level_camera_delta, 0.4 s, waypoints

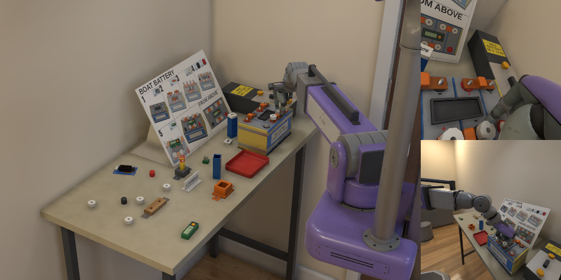R 255 1116 2130, 0 100 0, -23 0 97, 2, tips 11 30 121, 16 63 122, 7 32 70, -8 29 64, -18 31 56. Base. Camera 1245, 0 50 86, 100 0 0

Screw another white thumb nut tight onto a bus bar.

R502500500500501500505t501496500i502506501m500500501r500501501l500499500 B500500500
